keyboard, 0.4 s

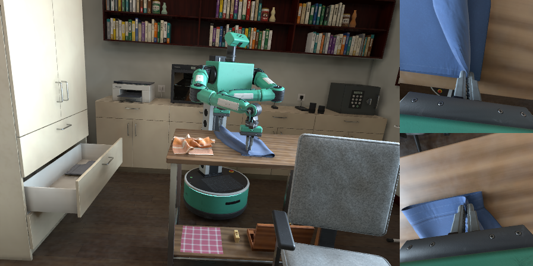R 292 428 1348, -1 100 0, -100 -1 2, 6. L 168 415 1772, 0 100 0, -100 0 1, 3. Base. Camera 909, 2 26 97, 100 -6 0

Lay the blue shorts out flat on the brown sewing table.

R> f1 l1 x1 L> a2 f2 x3
